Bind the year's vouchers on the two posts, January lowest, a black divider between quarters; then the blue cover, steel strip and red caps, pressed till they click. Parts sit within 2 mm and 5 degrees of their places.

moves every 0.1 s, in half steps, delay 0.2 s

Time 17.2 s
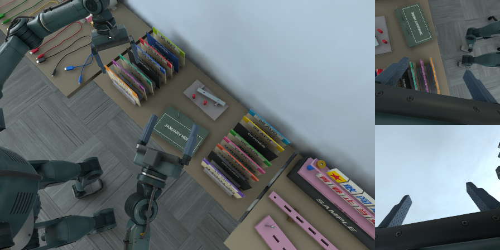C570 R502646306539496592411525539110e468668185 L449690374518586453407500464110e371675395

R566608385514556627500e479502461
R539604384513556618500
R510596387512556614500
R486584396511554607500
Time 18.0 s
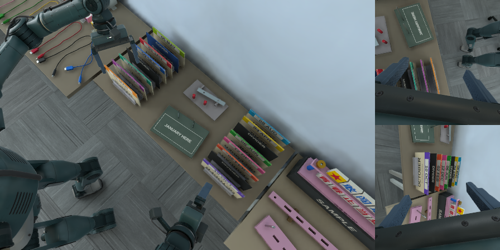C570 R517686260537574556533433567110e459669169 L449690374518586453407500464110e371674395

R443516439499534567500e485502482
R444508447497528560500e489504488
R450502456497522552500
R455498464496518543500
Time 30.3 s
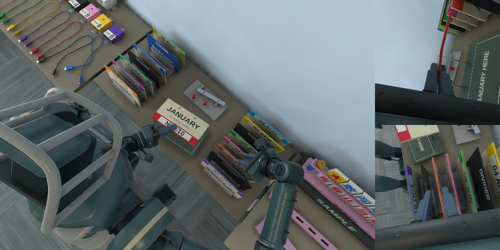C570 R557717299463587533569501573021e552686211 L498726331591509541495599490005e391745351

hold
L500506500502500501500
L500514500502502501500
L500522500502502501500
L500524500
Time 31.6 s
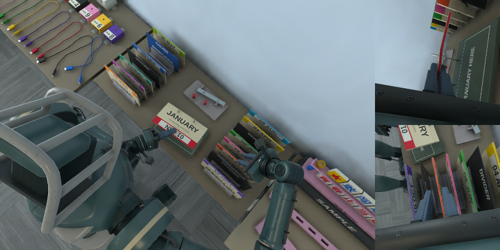C570 R557717299463587533569501573021e552686211 L498736331591509541494599491005e385746347

R500526500 L500522500
R502544501 L500534500e497496508
R502560501 L500542500500500500540e499496510
R502568501 L500538500500500500540
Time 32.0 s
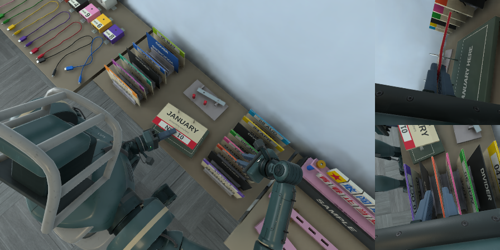C570 R557720299463587533569501573021e552687211 L498738331591509541494599491005e384746346

R500568500 L500526500500500500540
R500552500 L500512500500500500536
R500532500
R500514500 L500500500
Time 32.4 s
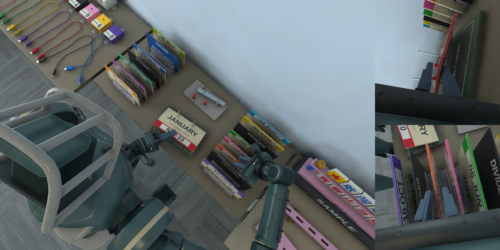C570 R557734299463587533569501573021e551690210 L498746331591509541494599491025e384745347

hold
R500500500
R500500500500500500479
hold
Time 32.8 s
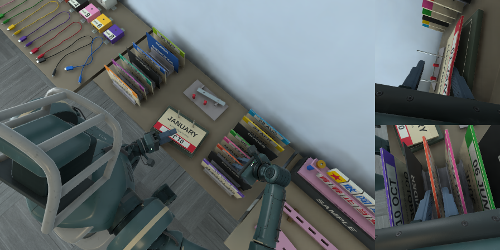C570 R557738299463587533569501573021e551691210 L498746331591509541494599491052e384745347

hold
L500500500
hold
hold
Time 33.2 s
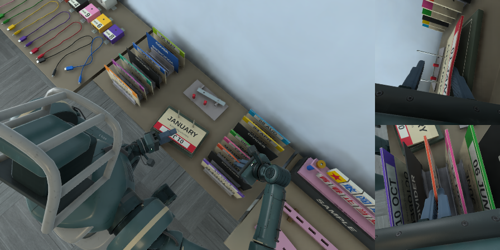C570 R557738299463587533569501573005e551691210 L498746331591509541494599491052e384745347

L496500494500508500500
L492500487500518500500
L485500480500526500500e465480522
R500496500 L481500475500534500500e452476518
R500482500 L480498472500538500500e453474520
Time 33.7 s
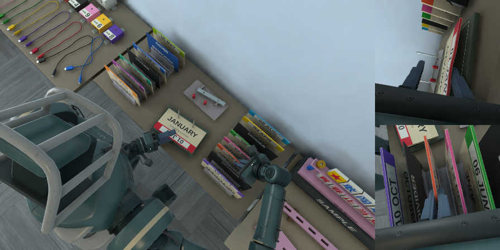C570 R557738299463587533569501573005e551691210 L497746329593509535493599491052e382744350

R500462500 L482498471500538500469e463474523
R500434500 L488496479499528502500e477480518
R498410499 L495492490499516504500e490488511
R498398499 L501478498493506508500e506492515
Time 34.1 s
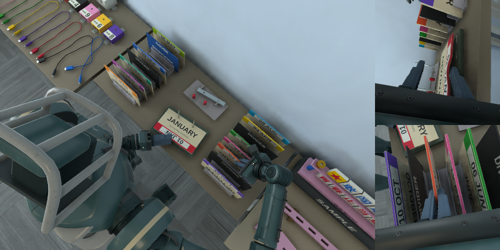C570 R557734299463587533569501573005e551690210 L493746324599509510491599493050e372739354

R497400501 L507464504487498515500e520494522
R489412509502500501500 L514454515482496521500e539494530
R477430518505500497500 L520450523478496527500e553494537
R458460532512498489500 L525448532475496530500e570486549
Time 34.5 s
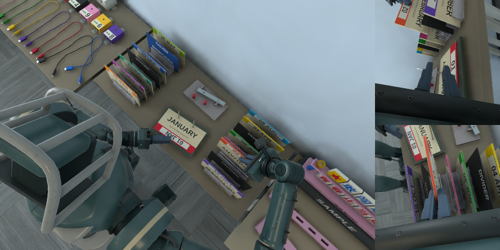C570 R557713299463587533569501573005e553685212 L493741323599516503485598489021e373736357

R438486547518498483500 L528450537475494532500
R427500554525498481500 L524448542477494530500
R422504556528496480500 L516448547477496530500
R421506558529496478500 L494448557475496530500e533432564
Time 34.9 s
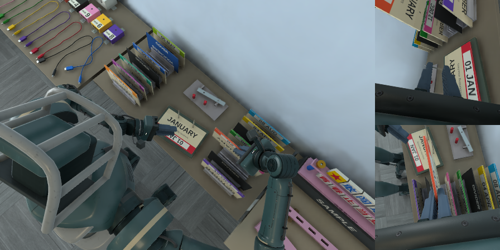C570 R548704306470587540568490573005e554684214 L498730330593536502466590472021e387733368

R423508559529496476500 L467452567475494530500e494422561
R422510562529496476500 L441464569475494532500e456424550
R422514562529496476500 L425478566475496532500e427428537
R426516564529496478500 L419492559475496530500e413432521
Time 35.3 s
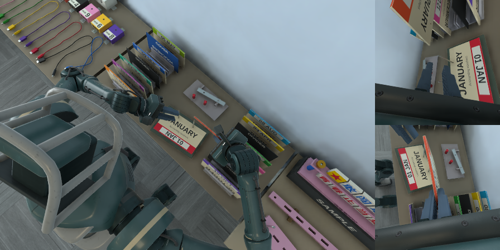C570 R532705318482580557562464570005e554687217 L497719342583556497449574456021e394720381

R425518566529496476500 L415498558475496530500
R430520565529496476500e497544577 L415502558475494530500
R434520564531496477500e482566578 L415502558475494530500
R444520553531496477500e466588563 L415500558475496530500
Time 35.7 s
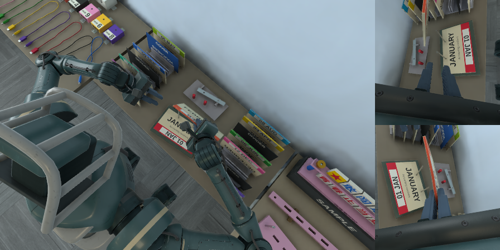C570 R515709332494568573551440561005e555694230 L479716356568572488436551443021e376705386

R458520537529498476500e455598533 L416500556475496530500
R477522518529498476500e449594494 L416500556475496530500
R491522501529498476500e446586459 L416500556477496530500
R497524491530498474500e448572436 L420500555481496525500
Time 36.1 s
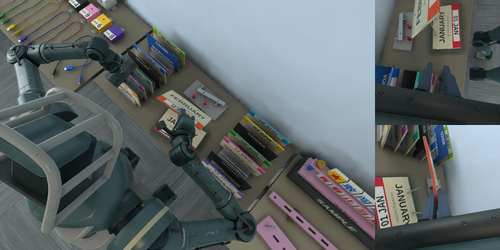C570 R502713343501550586538420546005e549711243 L461716369552582477430525433021e360692383

R496526486530498474500 L426500551485496518500
R494534479529496476500 L443500538492498512500
R494542475529496478500e438542409 L463500523
R493542470523498480500e424544413 L484502511
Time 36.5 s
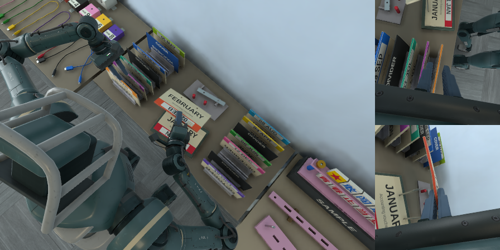C570 R500718342507529595521406527005e538726232 L444716380538586465430502428021e352683379

R490536467516500484500e428532425
R490522467509500492500e452512442
R491512470e474500458
R496502482e491496478
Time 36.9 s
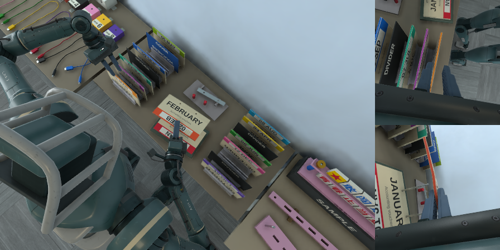C570 R498727336508512599507401511005e524734214 L439716384536586464430500428021e349679378

Re498498493
L500500500
hold
R500502500
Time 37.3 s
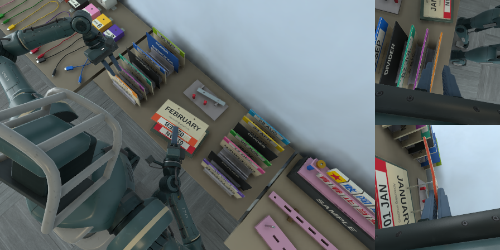C570 R497728331508510599507401510005e521734208 L439716384536586465430500428021e349679378

R500508500501498498500
R500514500e482508492
R500518500e472512489
R498522499
R500524500
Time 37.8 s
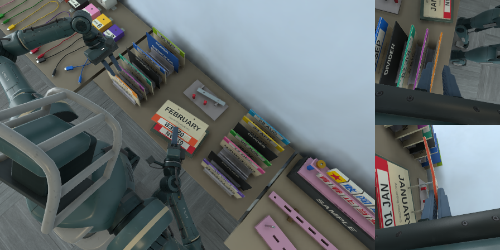C570 R497730332507510599506401510005e519735207 L439716384536586465430500428021e349679378

R500524500
R499522502
R499518502 L500500500
hold
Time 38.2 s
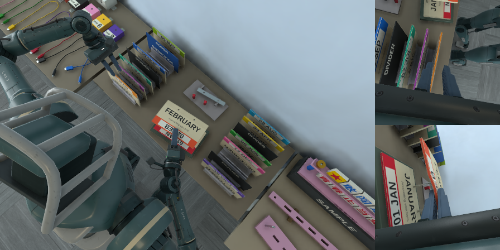C570 R497735331507510599506401509005e514736205 L439716384536586465430500428021e349679378

R500504500
hold
hold
hold
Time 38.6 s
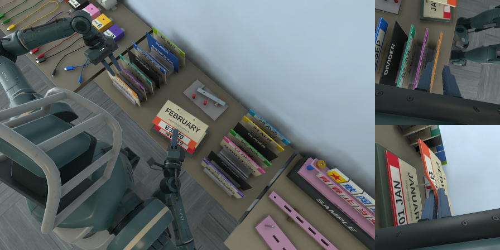C570 R497737331507510599506401509005e512737204 L439716384536586465430500428021e349679378

R501502498
hold
hold
hold
R500508500 L500510500
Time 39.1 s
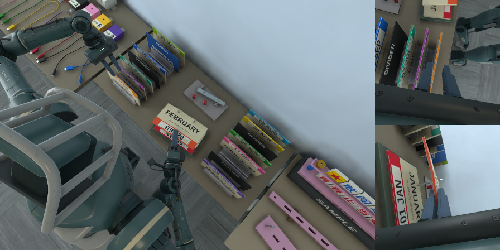C570 R497737331507510599506401510005e512737204 L439716384536586465430500428021e349679378

R498520499 L500524500
R500532500e457514490 L500546500
R500540500500500500536e451516490 L498562499
R500536500e462510494 L498568499
